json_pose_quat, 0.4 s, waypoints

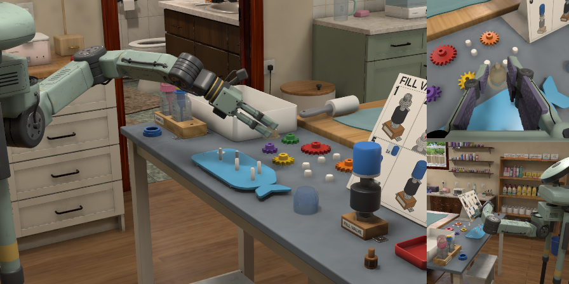R 724 -364 129, 56 -60 -57, -73 -69 0, 28. Base. Camera -526 -1540 642, 64 71 -31, 73 -68 -3
{"arm": {"position": [0.724, -0.364, 0.129], "rotation": [0.183, 0.815, -0.351, 0.423], "gripper": 0.028}, "base": [0.000, 0.000, 0.000]}

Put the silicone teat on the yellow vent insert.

{"arm": {"position": [0.735, -0.217, 0.156], "rotation": [0.133, 0.850, -0.259, 0.439], "gripper": 0.026}}
